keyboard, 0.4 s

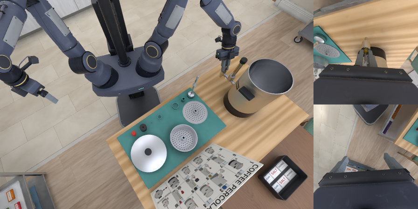R -514 579 304, 0 100 0, 91 0 -41, 110. L 377 749 557, 13 91 -40, 95 0 32, 14. Base. Camera 872, -3 91 40, 100 3 0

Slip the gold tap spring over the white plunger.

L> z11
